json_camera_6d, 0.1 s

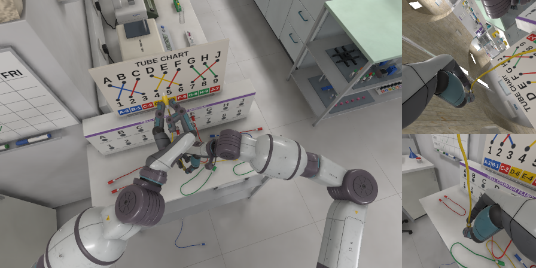R -66 135 962, -27 71 65, -76 -57 30, 3, tips 21 41 153, 24 76 155, 9 55 93. L -86 -70 614, -29 -92 27, -96 28 -7, 0, tips 21 -43 153, 25 -72 155, 9 -56 81. Base. Camera 2002, 0 -44 -90
{"right": {"position": [-0.066, 0.135, 0.962], "rotation": [-0.590, 0.412, -0.694, -0.760, -0.575, 0.304], "gripper": 0.003, "thumb": [0.021, 0.041, 0.153], "index": [0.024, 0.076, 0.155], "middle": [0.009, 0.055, 0.093]}, "left": {"position": [-0.086, -0.070, 0.614], "rotation": [0.008, 0.278, 0.961, -0.958, 0.278, -0.073], "gripper": 0.000, "thumb": [0.021, -0.043, 0.153], "index": [0.025, -0.072, 0.155], "middle": [0.009, -0.056, 0.081]}, "base": [0.000, 0.000, 0.000]}

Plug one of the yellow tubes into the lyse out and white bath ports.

{"right": {"position": [-0.066, 0.135, 0.962], "rotation": [-0.590, 0.412, -0.694, -0.760, -0.575, 0.304], "gripper": 0.000, "thumb": [0.021, 0.044, 0.153], "index": [0.024, 0.073, 0.155], "middle": [0.009, 0.055, 0.093]}, "left": {"position": [-0.086, -0.070, 0.614], "rotation": [0.008, 0.278, 0.961, -0.958, 0.278, -0.073], "gripper": 0.000, "thumb": [0.022, -0.050, 0.151], "index": [0.025, -0.066, 0.153], "middle": [0.009, -0.056, 0.080]}, "base": [0.000, 0.000, 0.000]}
